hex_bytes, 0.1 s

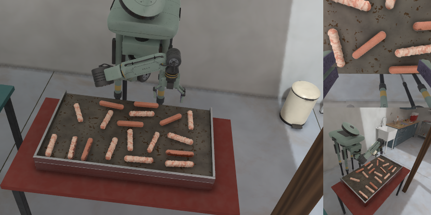R 130 1100 1262, 0 100 0, -100 0 8, 120. Base. Camera 1284, 6 68 73, 100 -9 0

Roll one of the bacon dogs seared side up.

7F77E48147FF7FD7F3000800800800
